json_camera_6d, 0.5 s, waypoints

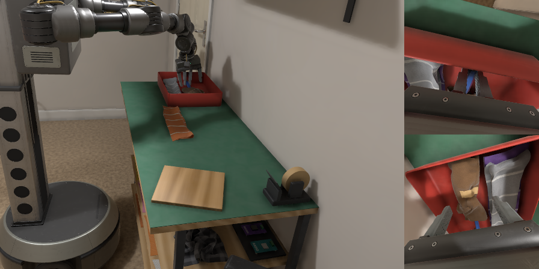R -55 -256 1653, 11 77 63, -96 25 -14, 85. L -81 -282 1882, -2 97 23, 97 -4 25, 16. Base. Camera 608, 8 -89 -44
{"right": {"position": [-0.055, -0.256, 1.653], "rotation": [0.265, 0.590, -0.763, -0.958, 0.247, -0.142], "gripper": 0.085}, "left": {"position": [-0.081, -0.282, 1.882], "rotation": [-0.255, -0.233, 0.938, 0.967, -0.037, 0.254], "gripper": 0.016}, "base": [0.000, 0.000, 0.000]}

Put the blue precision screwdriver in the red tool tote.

{"right": {"position": [-0.054, -0.256, 1.653], "rotation": [0.265, 0.590, -0.763, -0.958, 0.247, -0.142], "gripper": 0.085}, "left": {"position": [-0.077, -0.277, 1.873], "rotation": [-0.256, -0.221, 0.941, 0.966, -0.033, 0.255], "gripper": 0.008}, "base": [0.000, 0.000, 0.000]}
